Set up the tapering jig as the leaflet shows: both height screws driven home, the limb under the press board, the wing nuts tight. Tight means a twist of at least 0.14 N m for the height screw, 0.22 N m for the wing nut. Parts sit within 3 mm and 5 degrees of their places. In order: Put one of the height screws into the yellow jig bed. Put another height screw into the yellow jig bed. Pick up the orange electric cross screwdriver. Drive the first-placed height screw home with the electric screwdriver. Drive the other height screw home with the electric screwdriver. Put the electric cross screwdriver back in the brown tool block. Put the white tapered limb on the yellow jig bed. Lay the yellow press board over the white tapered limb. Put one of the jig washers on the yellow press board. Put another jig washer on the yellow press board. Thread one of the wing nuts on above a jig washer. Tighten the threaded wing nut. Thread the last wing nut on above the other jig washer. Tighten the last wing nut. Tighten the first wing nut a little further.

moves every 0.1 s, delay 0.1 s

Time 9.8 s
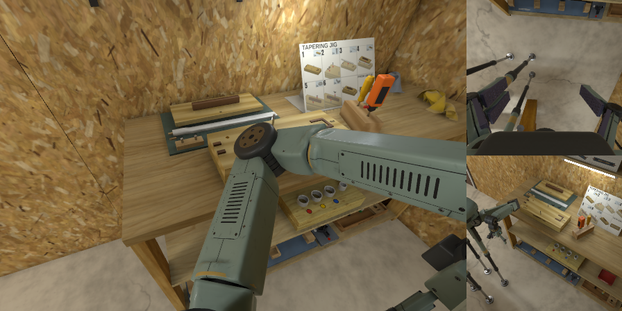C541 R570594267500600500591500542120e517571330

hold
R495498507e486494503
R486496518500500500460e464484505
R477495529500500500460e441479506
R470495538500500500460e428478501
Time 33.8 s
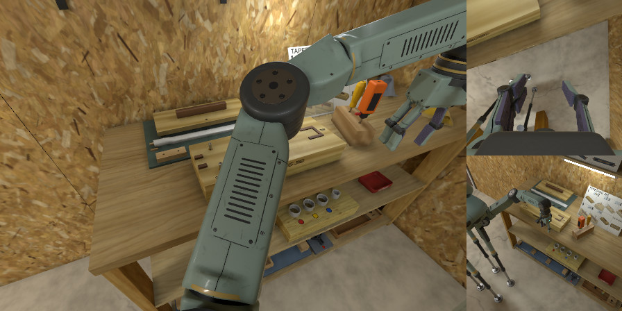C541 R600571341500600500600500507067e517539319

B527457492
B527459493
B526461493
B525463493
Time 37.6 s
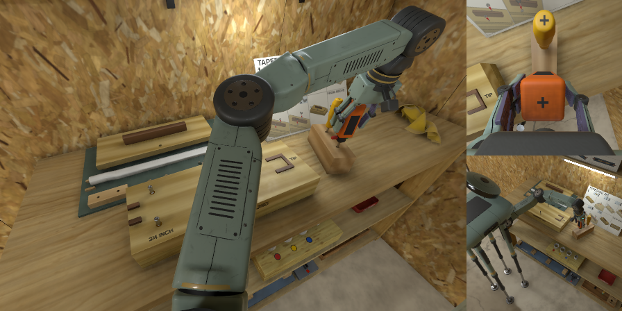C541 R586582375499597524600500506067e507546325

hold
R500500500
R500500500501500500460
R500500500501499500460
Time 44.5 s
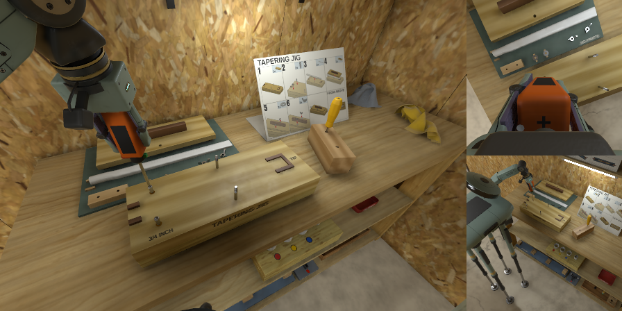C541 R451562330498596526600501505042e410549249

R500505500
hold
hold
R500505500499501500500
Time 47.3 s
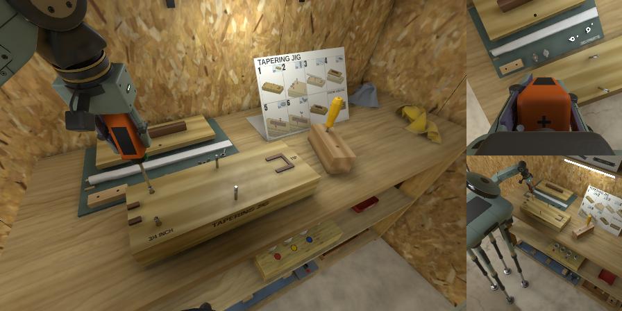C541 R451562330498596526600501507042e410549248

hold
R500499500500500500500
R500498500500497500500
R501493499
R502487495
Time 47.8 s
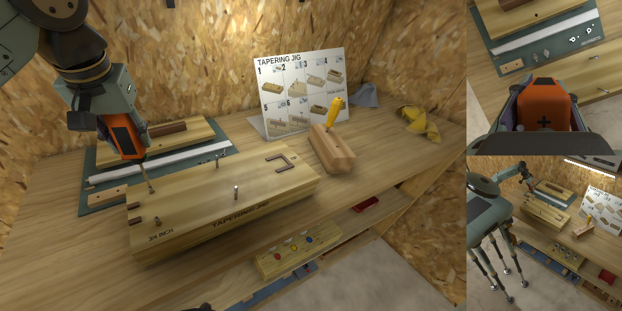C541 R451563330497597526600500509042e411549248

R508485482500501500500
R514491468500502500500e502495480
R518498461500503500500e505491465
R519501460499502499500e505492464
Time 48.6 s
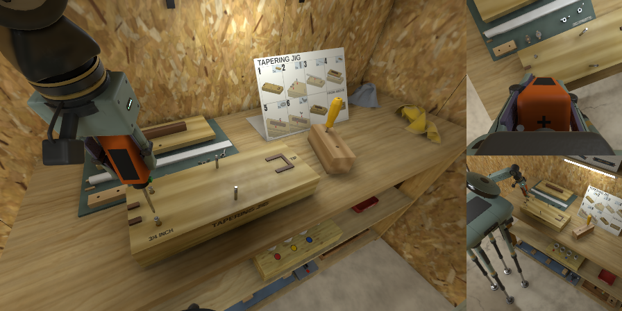C541 R461559309498597526600500506042e412546233

R500500499
hold
hold
R500499500500499500500
hold
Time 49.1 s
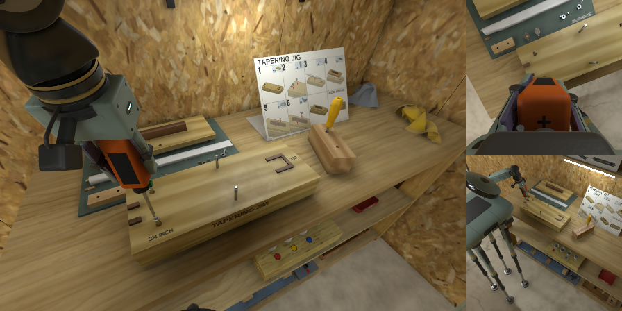C541 R461559308499597525600500506042e412546233

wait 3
R500499499
hold
R500499499
hold
hold
R500500499
R501502499501500500500
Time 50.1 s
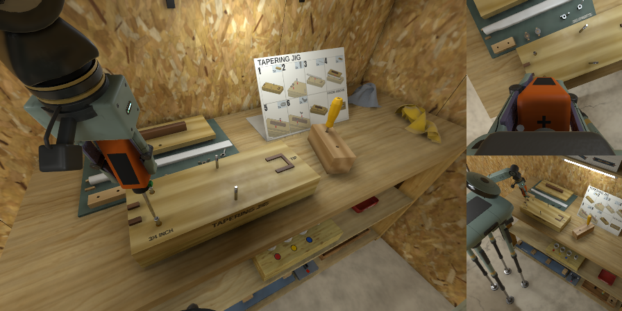C541 R461559308498597525600500506042e412546232

R501505499
R501508500
R500509500
R500510499
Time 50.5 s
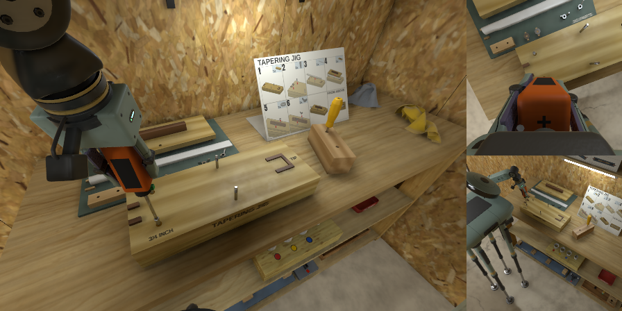C541 R461562308498596527600500506042e412548232

R500509500499501500500
R500508500
R500507501
R500506500
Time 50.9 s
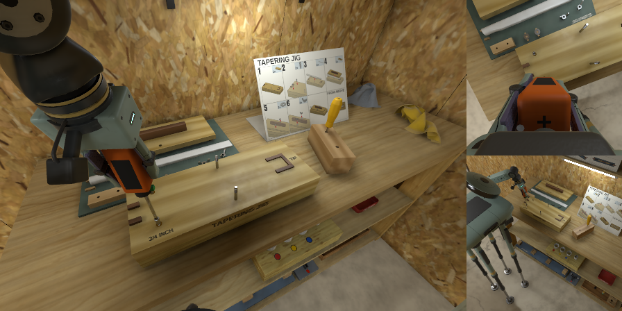C541 R461562308498596527600500506042e411548232

R500505500
hold
hold
R500504500
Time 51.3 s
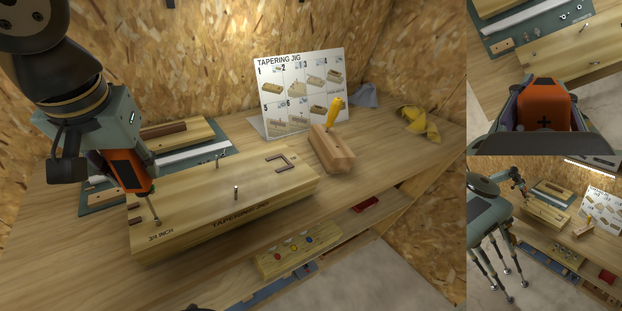C541 R461562308498596527600500506042e411548232

hold
R500504500499501500500
hold
R500504500
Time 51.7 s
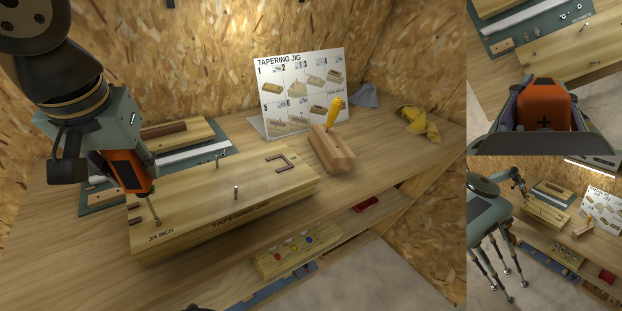C541 R461562308498596527600500505042e411548232

hold
R500505500
hold
hold
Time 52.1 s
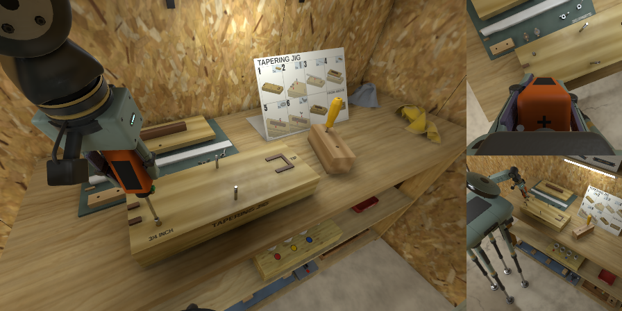C541 R461562308498596527600500505042e411549232

R500504500498501500500
hold
R500504500
hold
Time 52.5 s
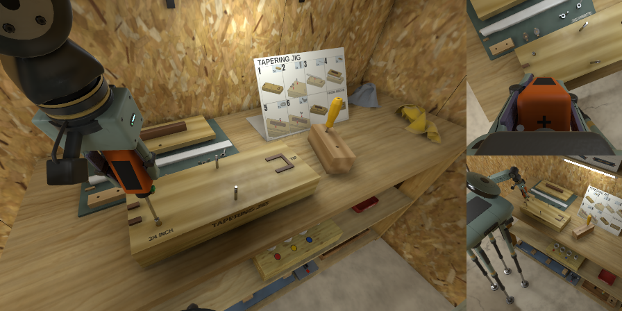C541 R461562308498596527600501504042e411549232

R500505500
hold
hold
R499504500499501500500
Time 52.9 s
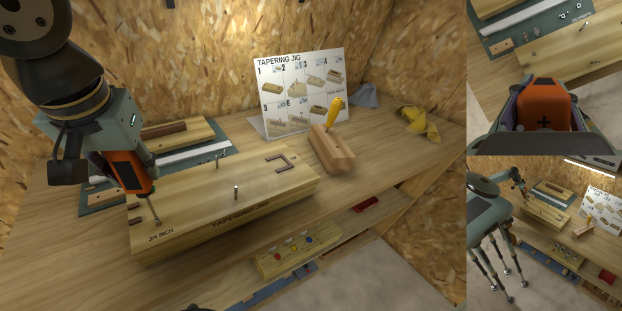C541 R461563308499596527600500504042e411549232

hold
R500504500
hold
R500505500
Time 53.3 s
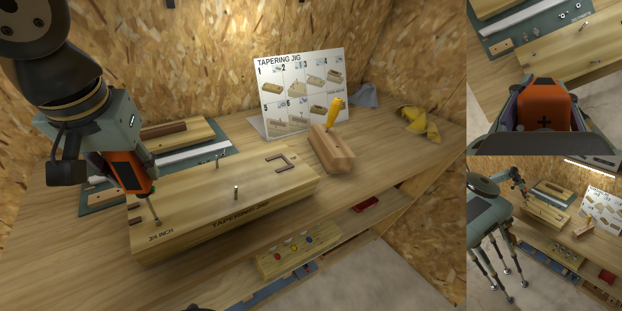C541 R461563308499596527600500503042e411550232

hold
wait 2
R500504500
R500504500499504500500
R500505500
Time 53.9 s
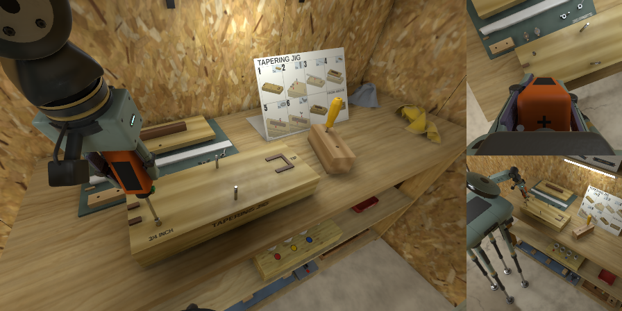C541 R461563308499596527600500506042e411549232

hold
hold
R500505500499499500500
R501504500499495500500
R503499501499496500500
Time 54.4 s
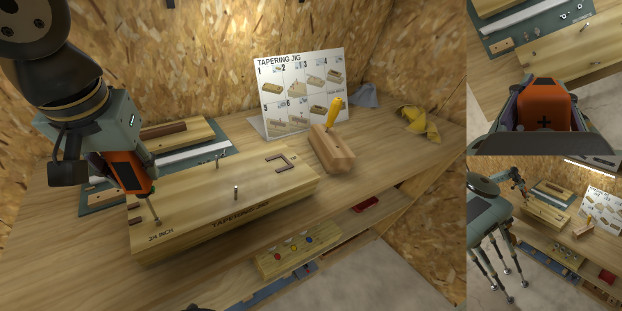C541 R461563308498596527600500507042e411549232

R507493504
R521492511499500499500
R536494519e511474525
R544498525e516467532
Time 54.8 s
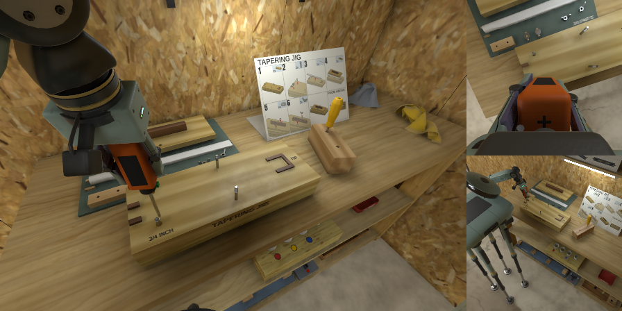C541 R467561311497597526599500511042e415541238

R547499526500501500500e514474543
R548500526e511488560
R549501527e512499571
R548501527e518500568
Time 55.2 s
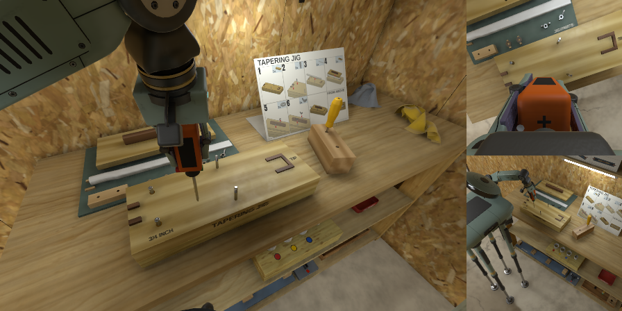C541 R484561321497597525600500510042e419534254

R548501527501501500500e524499564
R548501526e528501560
R548501527e533502557
R548501527501501499500e536505555
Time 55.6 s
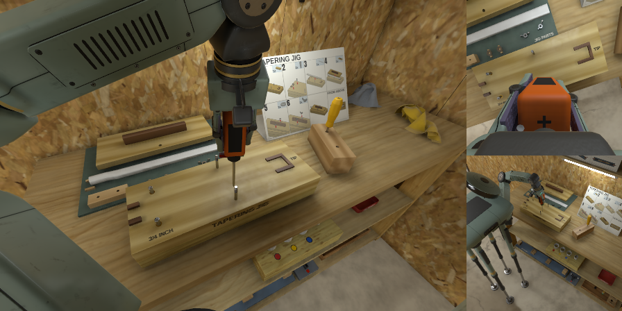C541 R505562332497597525600501509042e429533282

R548501527e539501546
R548501527501501500500e542502541
R548501527501501500500e544505539
R548501526
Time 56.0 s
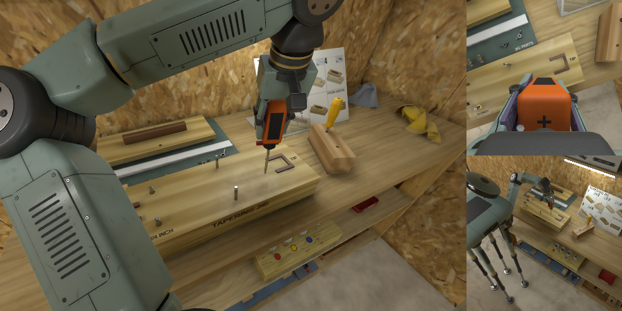C541 R525562343497597525600501508042e446534302

R549501527
R548500527501501499500e546504525
R548501527e550512527
R547502527501501500500e550510521
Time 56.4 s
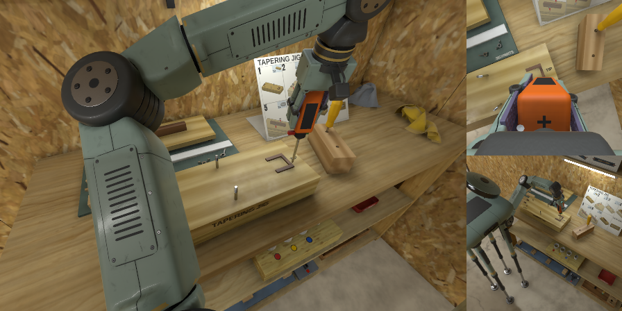C541 R546563355498597525600500507042e466535315

R548502527
R549501527
R548501527
R545500526501501499500
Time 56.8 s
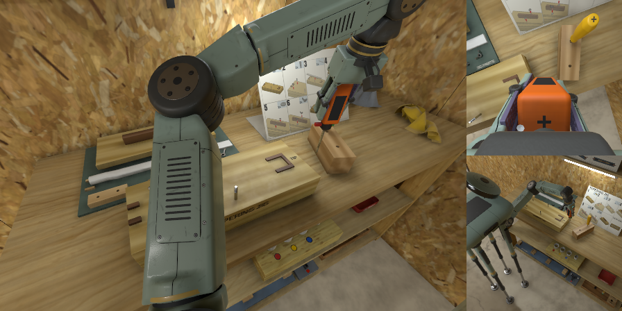C541 R566564366498597525600501506042e488537322

R542500524
R532500519
R521500512
R509499506
